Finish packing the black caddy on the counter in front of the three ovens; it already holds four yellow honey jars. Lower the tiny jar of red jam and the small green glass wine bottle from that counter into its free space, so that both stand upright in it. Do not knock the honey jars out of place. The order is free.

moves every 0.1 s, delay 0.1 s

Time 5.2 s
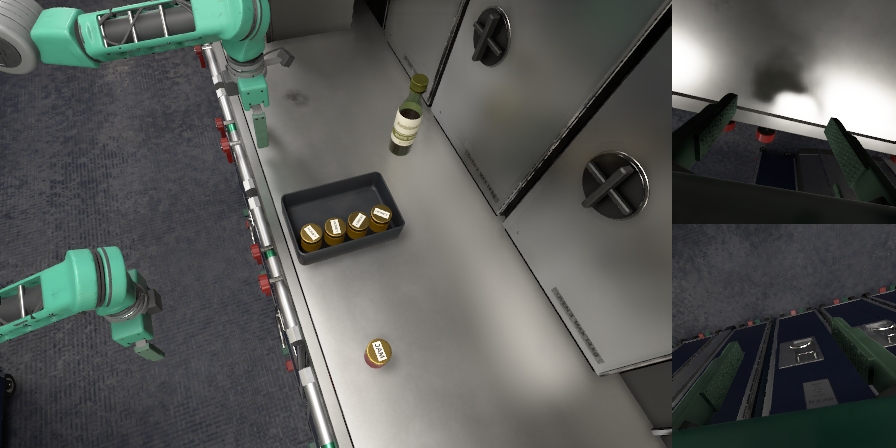C559 R431701307500600500467500594104e345674292 L474664406500600500533500406104e380613403

hold
B505502502
B517507507
B531514514
B542519518
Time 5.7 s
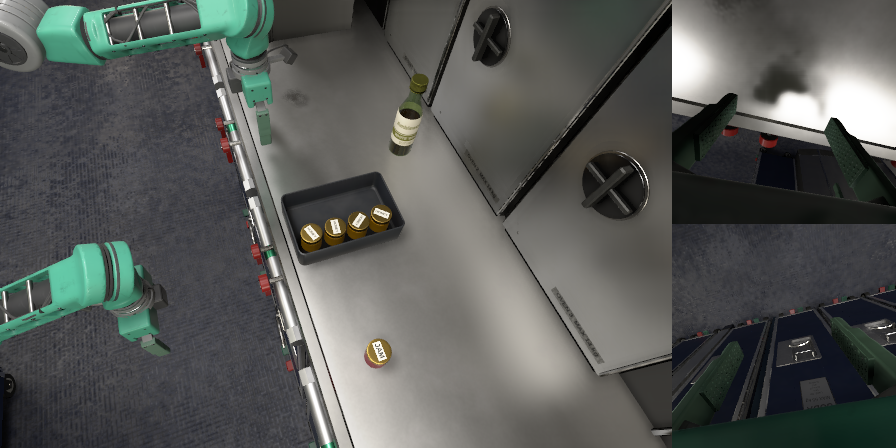C559 R434701312500600500465500594104e347674294 L476664410500600500534500406104e381614406

B545520520
B540517517
B527511512
hold
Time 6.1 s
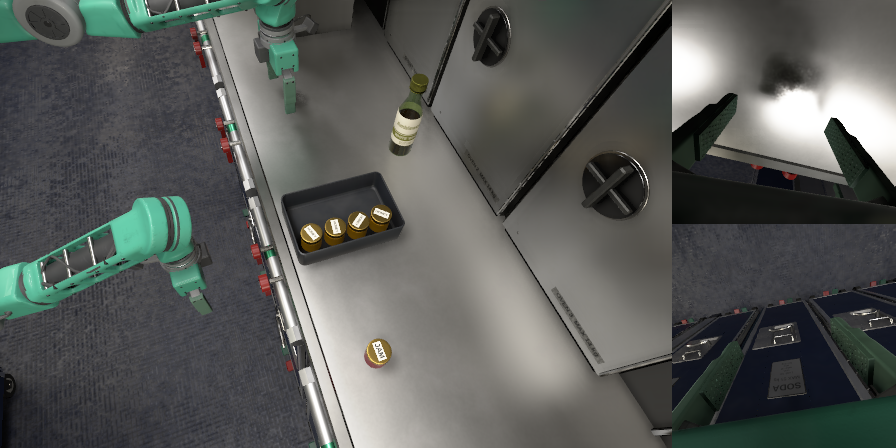C559 R450701331500600500461500592104e363674308 L486663432501600501539500408104e392614422

hold
hold
hold
hold
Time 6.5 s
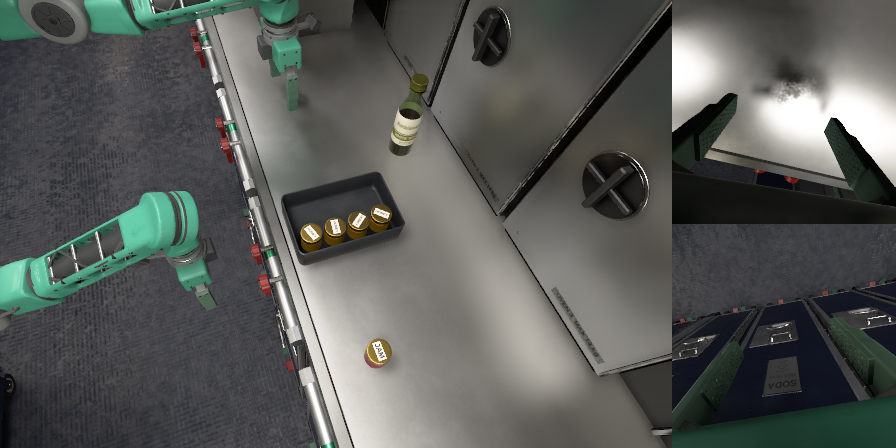C559 R450701332500600500460500592104e366674311 L487664433500600500539500408104e393613424

hold
R503497498499499498466
R506493495498497496500
R510487491497494494500
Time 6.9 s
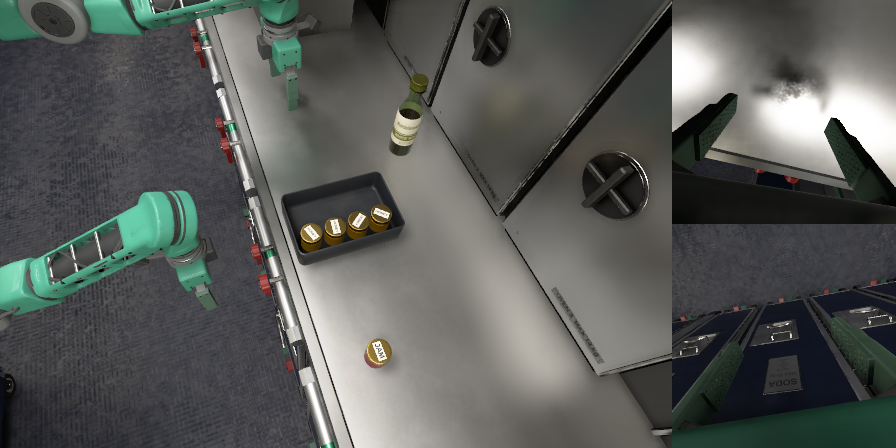C559 R451700331502600499459501591104e366674311 L487664433500600500539500408104e393613424

R513482487496492492500
R518477484494490489500
R521474481493488487500
R524470480492486487500
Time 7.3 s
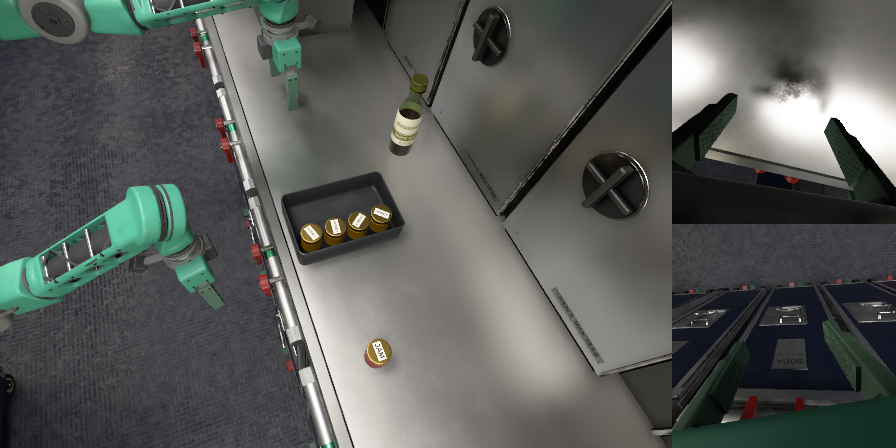C559 R457693326515599494449513585082e366674311 L487664433500600500539500408104e393613424

R526468479492485489500
R529468479491485490500e517499502
R531468479490485492500e522498502
R533469479490484495500e529495502
